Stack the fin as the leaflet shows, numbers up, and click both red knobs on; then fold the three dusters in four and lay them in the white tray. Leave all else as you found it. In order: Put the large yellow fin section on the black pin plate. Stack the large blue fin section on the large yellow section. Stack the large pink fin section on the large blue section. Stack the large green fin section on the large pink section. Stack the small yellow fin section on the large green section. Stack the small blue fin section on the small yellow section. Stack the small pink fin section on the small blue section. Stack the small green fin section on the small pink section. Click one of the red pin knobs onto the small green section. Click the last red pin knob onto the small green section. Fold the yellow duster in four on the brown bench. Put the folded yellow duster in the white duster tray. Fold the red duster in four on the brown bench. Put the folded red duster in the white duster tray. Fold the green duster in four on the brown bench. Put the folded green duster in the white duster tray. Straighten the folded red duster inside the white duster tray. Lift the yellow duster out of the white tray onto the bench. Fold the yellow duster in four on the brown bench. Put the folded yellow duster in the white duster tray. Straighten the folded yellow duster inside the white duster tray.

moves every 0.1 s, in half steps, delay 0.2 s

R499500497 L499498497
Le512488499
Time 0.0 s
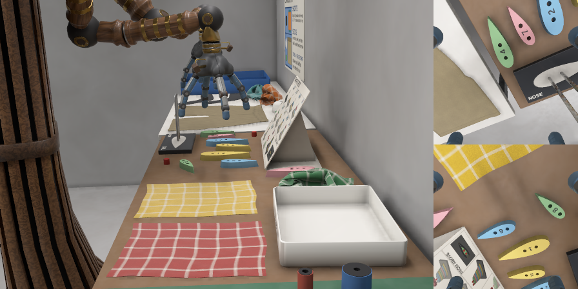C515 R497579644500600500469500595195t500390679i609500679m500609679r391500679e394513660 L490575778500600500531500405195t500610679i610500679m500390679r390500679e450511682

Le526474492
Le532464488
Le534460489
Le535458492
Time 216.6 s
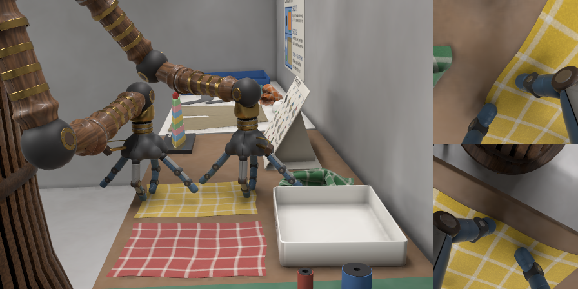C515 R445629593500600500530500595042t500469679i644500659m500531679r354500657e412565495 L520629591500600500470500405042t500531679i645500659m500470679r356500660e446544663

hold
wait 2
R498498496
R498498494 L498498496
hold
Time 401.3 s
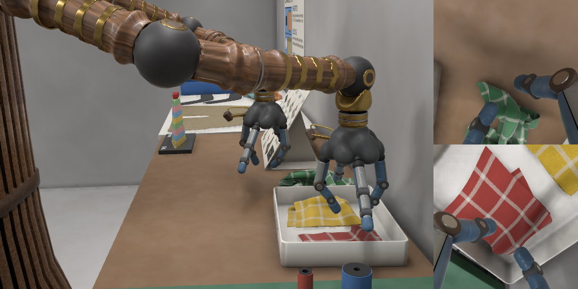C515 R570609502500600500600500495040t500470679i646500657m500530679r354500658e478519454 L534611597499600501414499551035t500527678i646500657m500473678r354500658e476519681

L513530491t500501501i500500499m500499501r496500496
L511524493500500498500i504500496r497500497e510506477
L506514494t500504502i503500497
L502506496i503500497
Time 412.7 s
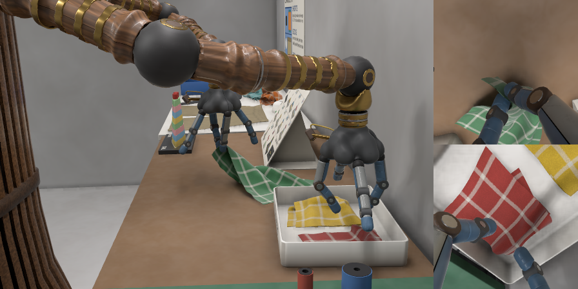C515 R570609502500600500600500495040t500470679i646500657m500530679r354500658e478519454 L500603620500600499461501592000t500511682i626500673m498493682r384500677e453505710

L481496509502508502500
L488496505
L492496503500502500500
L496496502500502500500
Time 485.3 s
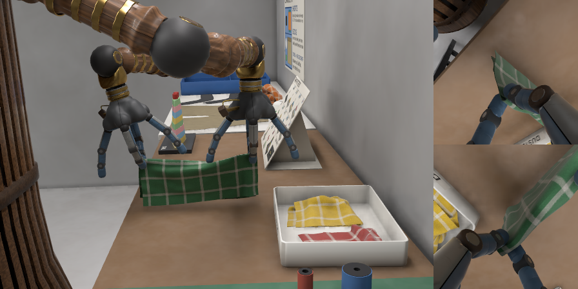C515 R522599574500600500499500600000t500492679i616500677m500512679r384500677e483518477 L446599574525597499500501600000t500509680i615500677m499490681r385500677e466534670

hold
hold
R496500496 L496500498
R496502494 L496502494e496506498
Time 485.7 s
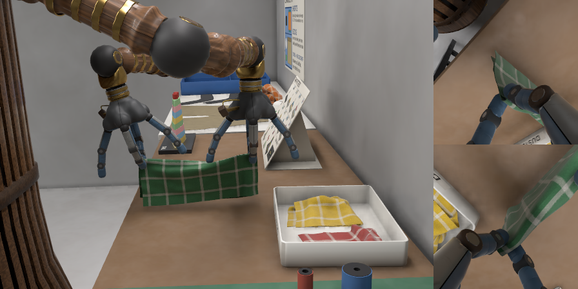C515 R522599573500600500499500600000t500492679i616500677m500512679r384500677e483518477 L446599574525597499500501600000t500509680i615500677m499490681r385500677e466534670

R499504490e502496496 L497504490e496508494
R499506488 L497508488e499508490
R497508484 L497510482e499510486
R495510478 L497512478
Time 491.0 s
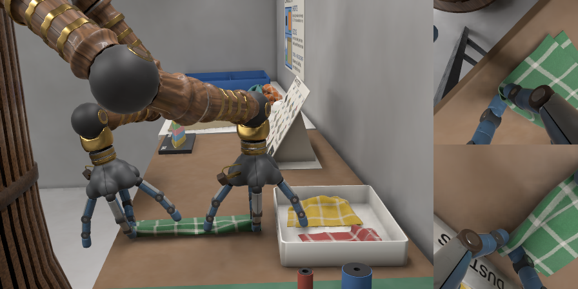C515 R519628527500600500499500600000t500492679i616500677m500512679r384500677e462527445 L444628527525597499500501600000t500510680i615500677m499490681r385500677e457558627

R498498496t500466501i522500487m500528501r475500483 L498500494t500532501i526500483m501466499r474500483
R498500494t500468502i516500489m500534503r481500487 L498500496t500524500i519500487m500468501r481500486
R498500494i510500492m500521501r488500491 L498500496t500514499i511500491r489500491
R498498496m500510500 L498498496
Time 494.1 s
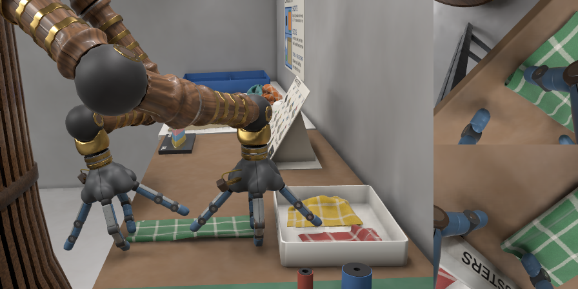C515 R519629518500600500499500600070t500455679i645500659m500545678r357500660e458527440 L443628518525597499500501600070t500545679i644500659m500455679r354500658e455560619

L489452507
L491448513500500502500
L495448522
R498494502 L502456534500498502500
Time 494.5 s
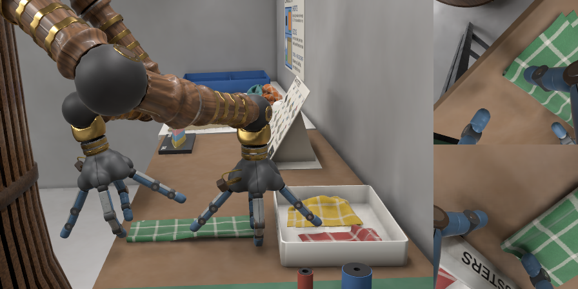C515 R519629518500600500499500600070t500455679i645500659m500545678r357500660e458527440 L442619519525597499500501600070t500545679i644500659m500455679r354500658e456559619

R498486502 L507466547500498504500e515486539
R500474502 L514472555502498504500
R500462500 L518476559502498504500
R500450500e513472491 L518478561502498506500
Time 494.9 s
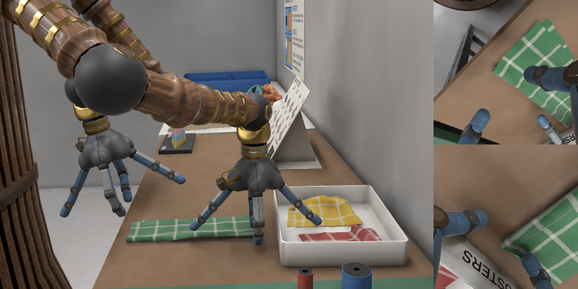C515 R519627518500600500499500600070t500455679i645500659m500545678r357500660e458526439 L442609526523597498500502600070t500545679i644500659m500455679r354500658e458557625

R500440502 L520478563502498506500e528466562
R498438504 L520478563502498506500e554442560
R496440504500504502500t500497500m500503500 L520478563502498506500e560430556
R491452507500512502500 L520478561502498506500e540442561
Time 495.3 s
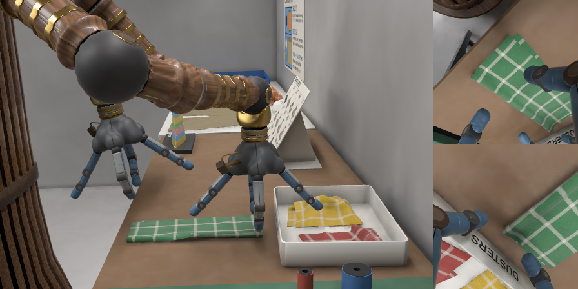C515 R520617518501600500499500600070t500455679i645500659m500545678r357500660e460521436 L446604540520598498498502600070t500545679i644500659m500455679r354500658e462552639

R485468509500520500500 L520478561502496506500e513460569
R479482513500526500500r497500497 L522482562502496506500
R475490514500530502500 L526484560500496506500
R475494514498530502500r496500496 L530488560500494504500
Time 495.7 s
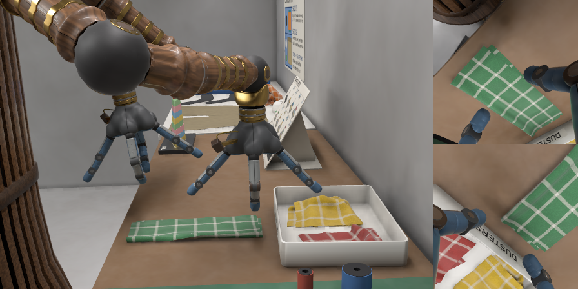C515 R518607519500600500508500600075t500452679i645500659m500547679r357500660e460518434 L451599553516599499496502600070t500545679i644500659m500455679r354500658e470540653

R477494514498530500500 L532490558502492504500
R477494514500530500500 L534492558502492504500
R475494514500530500500 L534492556500494504500
R473498514500530500500 L534494556500492504500
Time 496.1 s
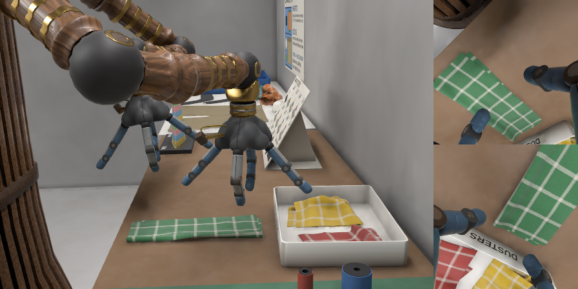C515 R513605522500600500531500595076t500452679i645500659m500548679r357500661e458522435 L458597567512599499492502600070t500545679i644500659m500455679r354500658e468533669

R473500514500530500500 L534494556500492504500
R471506512500530500500e489522507 L536492557500492504500
R471508512500530500500 L536492557500492504500
R471510512500530500500 L534492556502492504500
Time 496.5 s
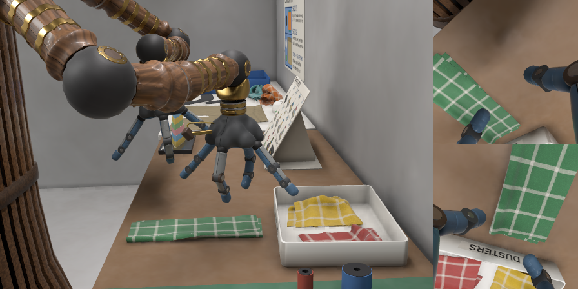C515 R508604525500600500553500585076t500452679i645500659m500548679r357500660e454528436 L466595579509600499486502599070t500545679i644500659m500455679r354500658e463527683

R469510512500532500500 L534492556502492504500
R469510512500530500500 L534494556500492504500
R469510512500530500500 L534494556500492504500
R469512510500530500500 L534492554500494504500
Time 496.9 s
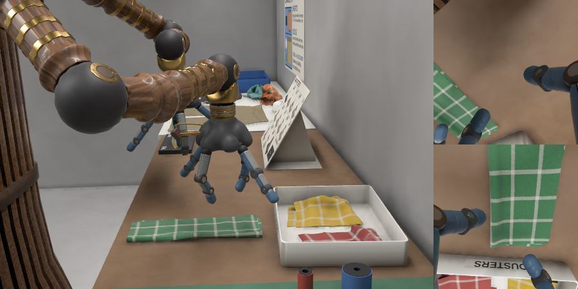C515 R501607528500600500572500569076t500452679i645500659m500548679r357500660e450534438 L474594592505600500480501598070t500545679i644500659m500455679r354500658e457520695

R471512512500530500500 L534492554500494504500
R471512510500530500500 L531494550500492502500
R469512510500530500500 L529494544500492502500
R469510512500530500500e479524515 L524494536
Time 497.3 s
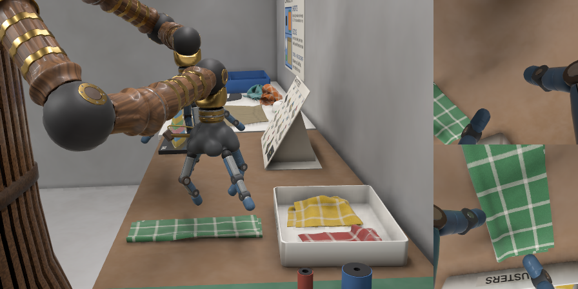C515 R495609531500600500587500550076t500452679i645500659m500548679r357500660e444542440 L482592605502600500475501597070t500545679i644500659m500455679r354500658e450514704

R469510510500530500500 L516496527502498502500
R469512510500532500500 L511498517
R471512510500530500500 L505498508500498500500
R473516508500526500500 L500496504
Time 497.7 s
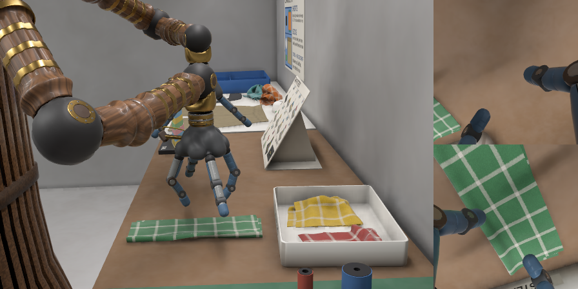C515 R489612534500600500596500528076t500452679i645500659m500548679r357500660e437548443 L488592613500600500471500596070t500545679i644500659m500455679r354500658e446511708

R475524508500524500500
R482534507500518500500
R490542501500510500500
R494542500
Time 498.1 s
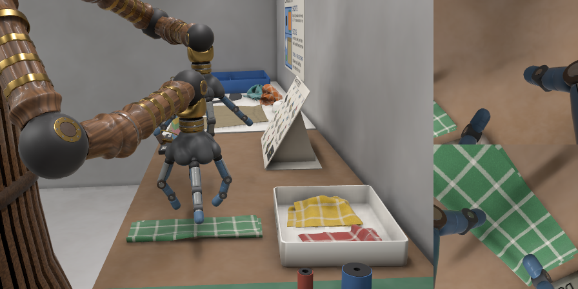C515 R483616536500600500600500506076t500452679i645500659m500548679r357500660e430554446 L489591615500600499470500596070t500545679i644500659m500455679r354500658e446510709

R496536500
R498524498
R498514498500500500500
R498506498
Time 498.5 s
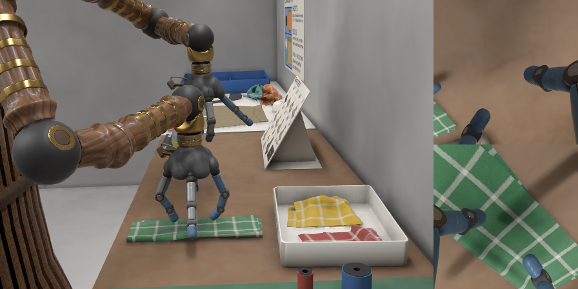C515 R482626537500600500600500502076t500452679i645500659m500548679r357500660e427557448 L489591615500600500470500596070t500545679i644500659m500455679r354500658e446510709

hold
hold
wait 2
L498498498
R498498496 L498498496
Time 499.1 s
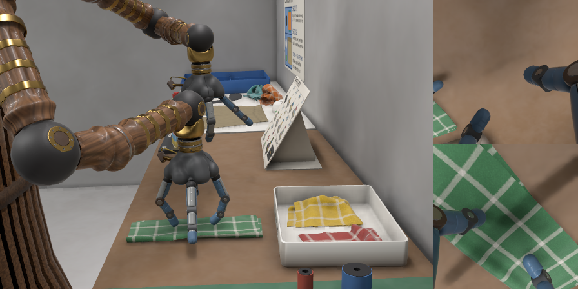C515 R482628537500600500600500502076t500452679i645500659m500548679r357500660e427557448 L489591615500600500470500596070t500545679i644500659m500455679r354500658e446510709

hold
R498500498
hold
hold
R498500498
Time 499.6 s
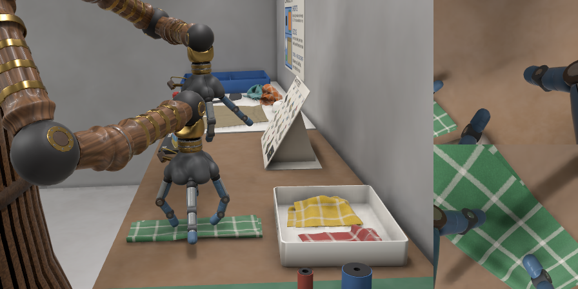C515 R482628536500600500600500502076t500452679i645500659m500548679r357500660e426557448 L489591614500600500470500596070t500545679i644500659m500455679r354500658e446510709

R498502498
R500506498
R500508500
R500508500
R498508498500500498500
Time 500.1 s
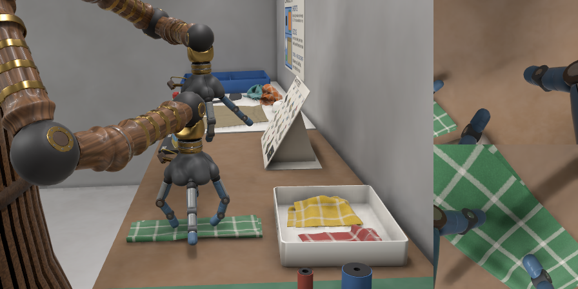C515 R482629536500600500600500502076t500452679i645500659m500548679r357500660e426557448 L489591614500600500470500596070t500545679i644500659m500455679r354500658e446510709

hold
R498502500
R498504500
L498500498
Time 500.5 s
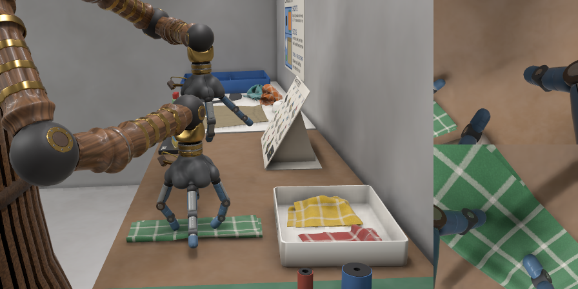C515 R482630536500600500600500502076t500452679i645500659m500548678r357500660e426557448 L489591614500600500470500596070t500545679i644500659m500455679r354500658e446510709

Rm499500501
hold
hold
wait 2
Rt500505500m500495500r497500497
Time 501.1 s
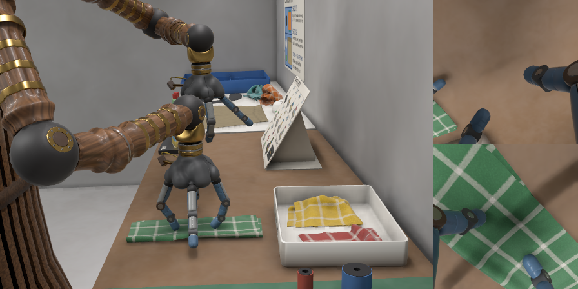C515 R482630536500600500600500502075t500452679i645500659m500547679r357500660e426557448 L489591614500600500470500596070t500545679i644500659m500455679r354500658e446511709

hold
Rt500505500m500495500
Rt500505500m500495500
Rt500505500m500495500
Rt500505500m500495500
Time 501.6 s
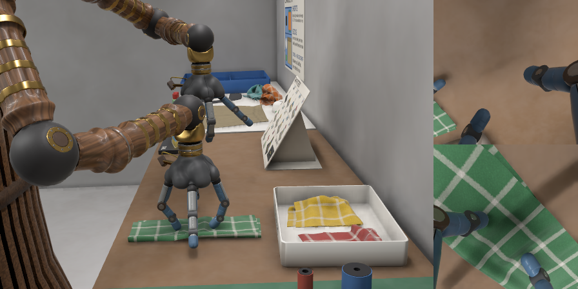C515 R482630536500600500600500502067t500457679i645500659m500544679r358500661e426557448 L489591614500600500470500596070t500545679i644500659m500455679r354500658e446511709

Rt500504500m500495500
Rt500504500m500495500
Rt500504500m500496500
Rt500504500m500496500
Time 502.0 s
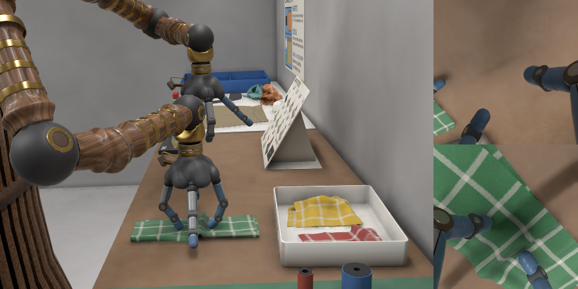C515 R482630536500600500600500502056t500462679i645500659m500538679r358500661e426557448 L489591614500600500470500596070t500545679i644500659m500455679r354500658e446511709

Rt500504500m500496500
Rt500504500m500496500
Rt500504500m500496500
Rt500504500m500496500
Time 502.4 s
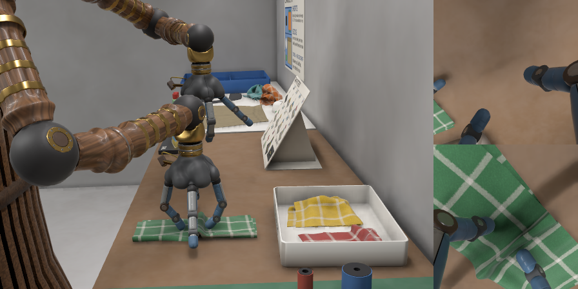C515 R482630536500600500600500502046t500467678i645500659m500534678r358500661e426558448 L489591614500600500470500596070t500545679i644500659m500455679r354500658e446511709

Rt500504501m500496501
Rt500504501m500496501
Rt500504500m500496500
Rt500505500m500495500
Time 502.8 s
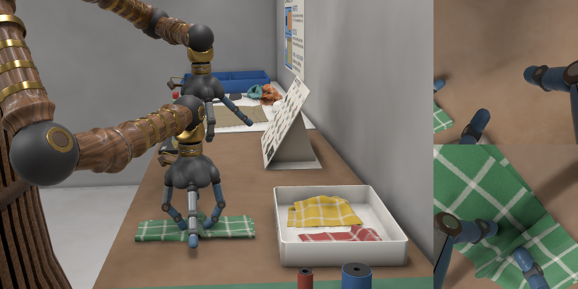C515 R482630536500600500600500502037t500472678i645500659m500529679r358500661e426558448 L489591614500600500470500596070t500545679i644500659m500455679r354500658e446511709

Rt500505500m500495500
Rt500504500m500495500
Rt500504500m500495500
Rt500504500m500495500
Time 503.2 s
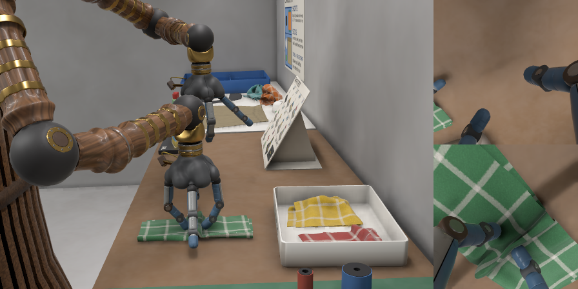C515 R482630536500600500600500502025t500479679i645500659m500524679r358500661e426557448 L489591614500600500470500596070t500545679i644500659m500455679r354500658e446511709

Rt500504500m500495500
Rt500504500m500495500
Rt500504500m500495500
Rt500504500m500495500
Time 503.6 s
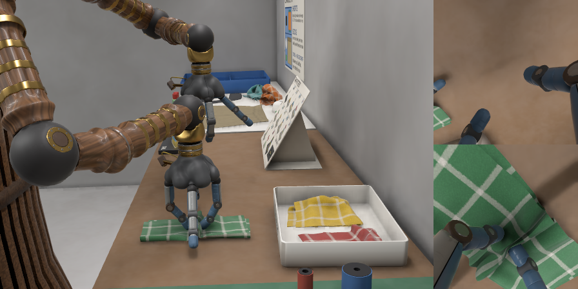C515 R482630536500600500600500502015t500484678i645500659m500518679r358500661e426557448 L489591614500600500470500596070t500545679i644500659m500455679r354500658e446511709

Rt500504500m500495500
Rt500505500m500495500
Rt500505500m500499500
Rt500504498m500493497
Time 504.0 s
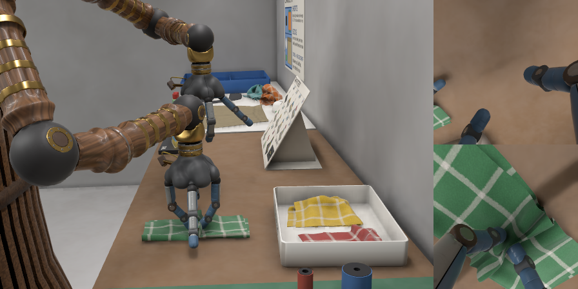C515 R482630536501600500600499502006t500488679i645500659m500513679r358500661e426557448 L489591614500600500470500596070t500545679i644500659m500455679r354500658e446511709

Rt500514491i498500502m500479487r499500499
Rt500522485i494500505m500467477r503500502
Rt500524483i490500508m501465474r506500505
Ri491500507r506500505
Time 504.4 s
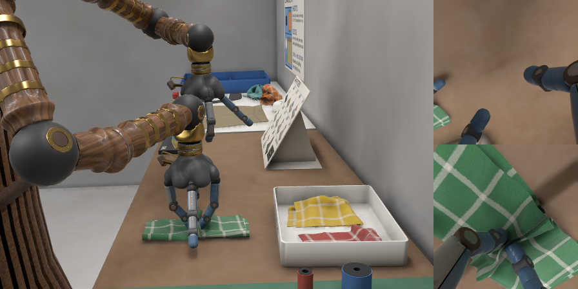C515 R482630536500600500600500502001t500490679i645500659m499511679r359500662e426557448 L489591614500600500470500596070t500545679i644500659m500455679r354500658e446511709

Ri492500506r505500503
Ri492500505r504500503
Ri492500505r504500502
Ri492500505r505500503
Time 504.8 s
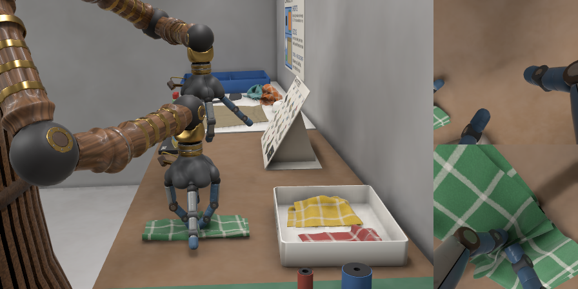C515 R482630536500600500600500502000t500491679i635500667m499511679r367500669e426557448 L489591614500600500470500596070t500545679i644500659m500455679r354500658e446511709

Ri492500505r503500502
Rr505500503
hold
Rr502500501
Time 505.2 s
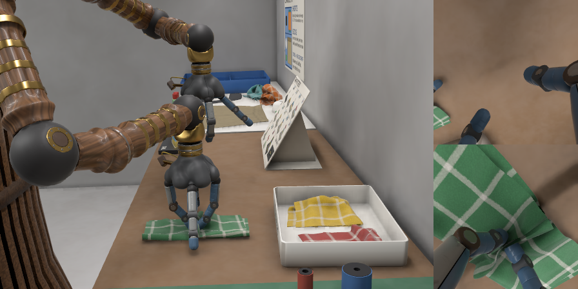C515 R482630536500600500600500502000t500491679i625500673m499511679r373500672e426557448 L489591614500600500470500596070t500545679i644500659m500455679r354500658e446511709

Rr502500501
Rr502500501
hold
Rr502500501
Rr502500501
hold
Rr502500501
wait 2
R498502498r501500500e508496499
R498498498
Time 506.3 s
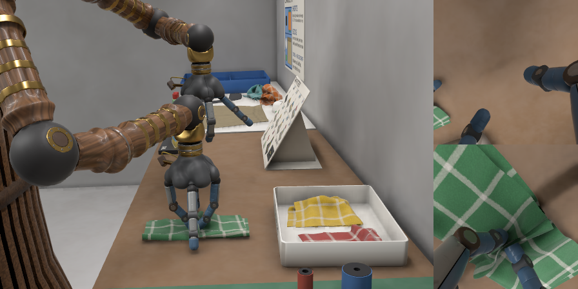C515 R482630536500600500600500502000t500491679i621500675m499511679r380500676e426557448 L489591614500600500470500596070t500545679i644500659m500455679r354500658e446511709

R498494500r501500500
R498488500r503500501
R498482498
R498478498r503500501
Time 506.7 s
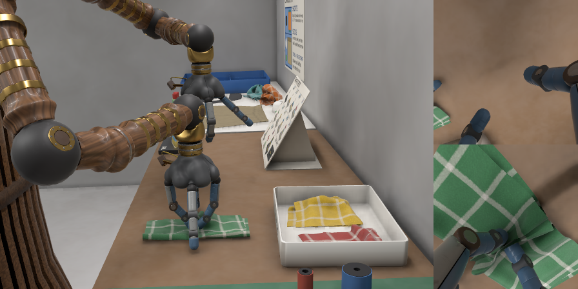C515 R482630536500600500600500502000t500491679i621500675m499510679r381500676e427557448 L489591614500600500470500596070t500545679i644500659m500455679r354500658e446511709

R498474498
R498468498
R498464500
R498462500
